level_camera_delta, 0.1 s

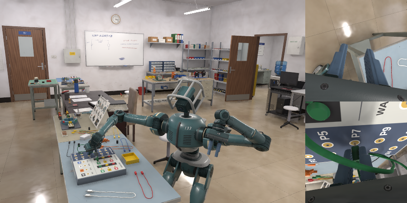R -450 771 1552, -41 78 48, -76 0 -65, 12. L 326 531 1089, -25 90 -36, -97 -25 6, 30. Base. Camera 846, 1 23 97, 100 -2 0

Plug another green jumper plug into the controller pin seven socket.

R500503500500500500488 L499500500500500500500 B500500500
